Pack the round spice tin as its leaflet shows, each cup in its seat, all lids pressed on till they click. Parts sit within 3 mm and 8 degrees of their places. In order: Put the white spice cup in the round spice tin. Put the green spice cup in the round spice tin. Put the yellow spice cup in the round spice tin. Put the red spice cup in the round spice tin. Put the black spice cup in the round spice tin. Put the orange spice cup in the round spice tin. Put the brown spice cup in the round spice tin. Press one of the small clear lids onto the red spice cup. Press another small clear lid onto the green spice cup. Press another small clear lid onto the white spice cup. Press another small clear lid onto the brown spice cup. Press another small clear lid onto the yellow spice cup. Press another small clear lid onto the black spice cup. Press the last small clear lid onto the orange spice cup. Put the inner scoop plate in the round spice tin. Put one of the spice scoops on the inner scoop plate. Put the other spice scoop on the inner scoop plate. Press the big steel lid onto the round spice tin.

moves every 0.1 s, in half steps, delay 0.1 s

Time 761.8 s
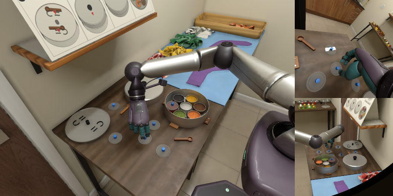C542 R492641358500600500511500401022t515528624i524565625m506565625r490540566l479539559e571583403

hold
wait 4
R502514500
R502528500
R502540500
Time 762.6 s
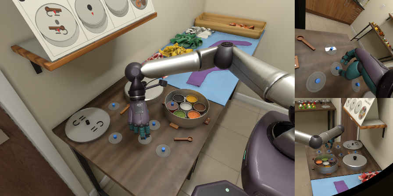C542 R492643359500600500511500401022t515528624i524565625m506565625r490540566l479539559e571584403

R502540500t500504500i500496500m500496500
R502534498500500500500
R502524498t500504500i500495500
Rt500504500i500495500m500496500
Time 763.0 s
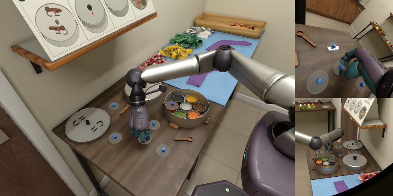C542 R492649358500600500511500401014t515532624i524561625m506562625r490540566l479539559e571586402

R502504500i500495500
Rt500504500i500495500m500496500
Rt500504500i500495500m500496500
Rt500499500i499500500m500496501
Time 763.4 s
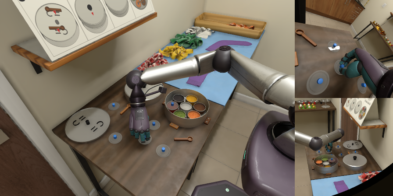C542 R492649359500600500511500401007t515535625i524557626m506557625r490540566l479539559e571587402

Rm500496501
R502492500t500505499i499496499m500500499e500502500
R504476502t501513497i499493498m500498498r500500498l500501498e504496502
R519454511500494500500t501515495i499492497m500497497r500500497l501500497e512484505
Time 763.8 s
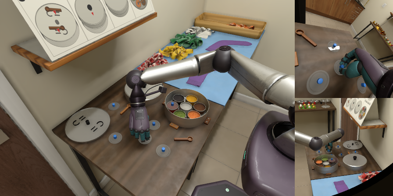C542 R492648359500600500511500401005t515536624i524556626m506556625r490540565l479539559e571587402

R543432526500486500500t502513496l501500497e526470511
R568424543500478500500i498492497m500495497r500500497l501500497e549462516
R587428556500472498500r500500497e563458517
R597434562500468498500t502514495i498491497m500494497l500500498e569464515
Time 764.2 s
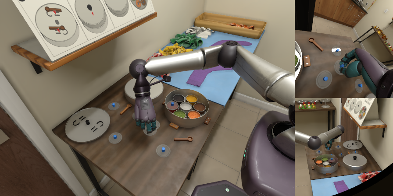C542 R500638364500600500520500402004t515537624i524556625m506556625r490540562l479539555e576583404

R603442566500464498500t502516494i498490496m499493497r500500497l500500498e569460513
R605448567500464498500t503517494i498489496l500500498e568434507
R605458569500464498500r500501497l500501498e566404501
R597478564500468498500m500493497e560400495
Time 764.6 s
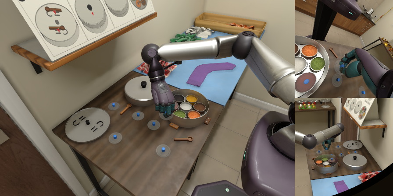C542 R517628375500600500539500408002t515538624i525555625m505555624r491540559l479539553e588575406

R582504552500472498500e546430494
R560528535500480498500t502516494r499501499l500501499
R535536520500488498500
R516530509
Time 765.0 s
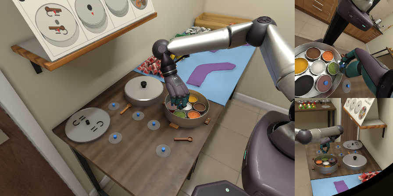C542 R530630385501600500553500415002t515538624i525555626m506555624r490542557l479541551e598563406

Rr500501499l500501500
hold
hold
Rt502514495i497491497m500495497r500501499
Rt501511496i497493497m500496498
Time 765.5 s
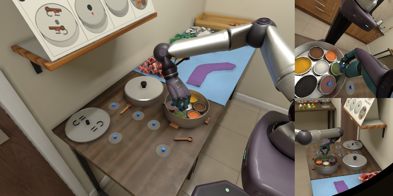C542 R531632385501600500554500416002t515538624i525555626m506555624r490542556l478542551e598564406

R500502498
R500514498500500496500i498492497
R498528496498500494500t502512496
R498536498
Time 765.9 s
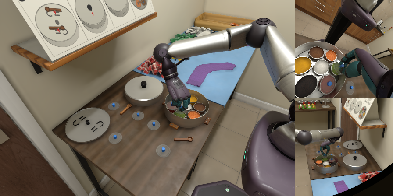C542 R531633385501600500554499416003t515537624i524556626m506555624r490543556l478542551e598564406

R500536498
R502532498
R502526498
R500524498
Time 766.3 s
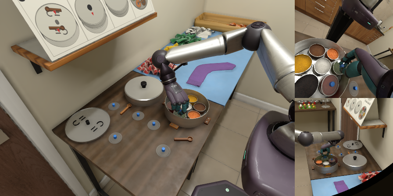C542 R531640385504600499554497416003t515537624i525556626m506555624r490543556l478542551e595568407

R500522498e496520502
R500520498t502513496
Rt502515495i497491497m500495498
Rt502516494i497490496m500494497
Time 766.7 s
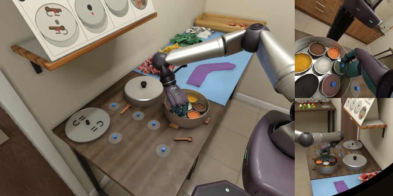C542 R531641385504600499554497416003t515538624i525556626m506555624r490543556l478542551e595569407

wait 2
R502512500t501508498i498495499m500497499
R502506500t499500500i499500500m499500500
R502500500t500498500i500502500m500502500
R500492498t500495500i500505500m500504500
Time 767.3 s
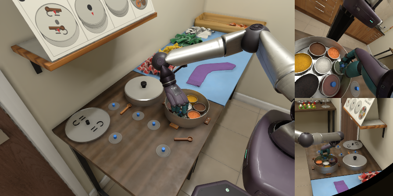C542 R531641385504600499554497416004t515537624i525556626m506556625r490543556l478542551e595569407

R500476498500500500500t500491500i501510499m501509500r500499502l500499501
R502456498t500491500i500510499m500510500r500496503l500500503
R500434494t500495501i499506500m500506501r500498506l500499504e502446494
R495424486500502500500i499501501r500499504l501497504e498430490
